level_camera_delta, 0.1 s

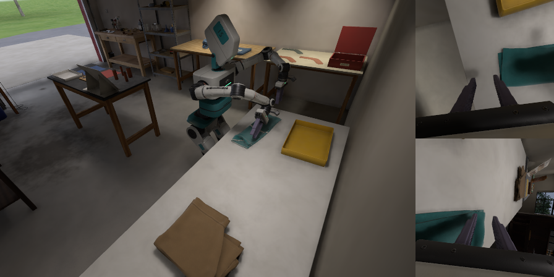R 260 808 1072, -49 54 -69, -45 -83 -33, 40. L 516 755 1432, 0 100 0, -62 0 -78, 46. Base. Camera 872, -3 61 79, 100 5 0

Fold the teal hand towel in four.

R501500501513500492500 L500500500 B500500500
